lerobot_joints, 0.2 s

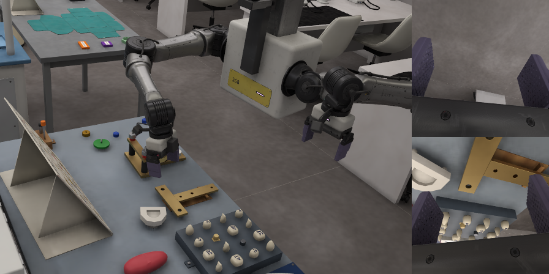R joints 92 4 -99 75 -78 73 -42, 542 94 132, -7 19 -98, -94 -35 0, 94. L joints 18 109 0 117 115 -98 26, 333 474 346, 0 0 -100, 0 -100 0, 94. Torso joints 339. Base. Camera 1303 960 948, -62 -58 -52, -73 67 13
{"right_j1.pos": 91.8, "right_j2.pos": 4.3, "right_j3.pos": -98.9, "right_j4.pos": 75.1, "right_j5.pos": -78.5, "right_j6.pos": 73.2, "right_j7.pos": -41.6, "right_grip.pos": 100, "left_j1.pos": 18.1, "left_j2.pos": 108.7, "left_j3.pos": 0.1, "left_j4.pos": 117.3, "left_j5.pos": 114.7, "left_j6.pos": -97.9, "left_j7.pos": 26.0, "left_grip.pos": 100, "t1.pos": 339.2, "forward.pos": 0.0, "left.pos": 0.0, "turn_left.pos": 0.0}

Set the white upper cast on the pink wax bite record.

{"right_j1.pos": 90.4, "right_j2.pos": 2.2, "right_j3.pos": -99.0, "right_j4.pos": 70.6, "right_j5.pos": -79.2, "right_j6.pos": 70.5, "right_j7.pos": -34.6, "right_grip.pos": 100, "left_j1.pos": 18.1, "left_j2.pos": 108.7, "left_j3.pos": 0.1, "left_j4.pos": 117.2, "left_j5.pos": 114.7, "left_j6.pos": -98.0, "left_j7.pos": 26.0, "left_grip.pos": 100, "t1.pos": 339.2, "forward.pos": 0.0, "left.pos": -0.1, "turn_left.pos": 0.0}
